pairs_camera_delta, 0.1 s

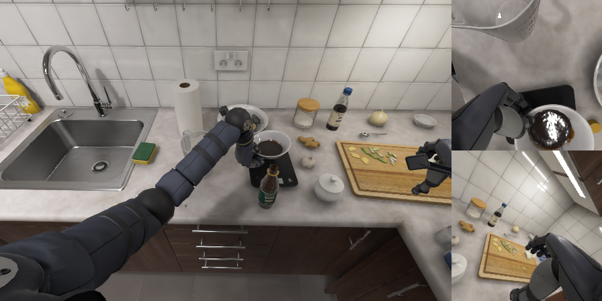R 443 47 482, 18 43 89, 44 -84 32, 80, tips 15 -1 124, 21 94 125, 4 95 125, -13 95 122, -27 96 107. L 115 13 770, 72 12 68, 49 -78 -39, 0, tips 16 -40 123, 21 -55 126, 2 -52 125, -13 -47 122, -28 -49 109. Base. Head 18 45. Camera 635, 0 -71 -71

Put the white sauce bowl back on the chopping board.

R: position x=+0 y=+0 z=-1 grip=-1 thumb thumb_x=+0 thumb_y=+0 thumb_z=+0 index index_x=+0 index_y=+0 index_z=+0 ring ring_x=+0 ring_y=+1 ring_z=+0 little little_x=+0 little_y=+0 little_z=+0 | L: position x=-5 y=-34 z=-19 rotation rx=+0.3 ry=+0.2 rz=-0.3 thumb thumb_x=+5 thumb_y=-36 thumb_z=-22 index index_x=-1 index_y=+25 index_z=-13 middle middle_x=+3 middle_y=+13 middle_z=-7 ring ring_x=+0 ring_y=+0 ring_z=+0 little little_x=+0 little_y=+0 little_z=+0 | base forward=+0 left=+0 turn_left=+0.0
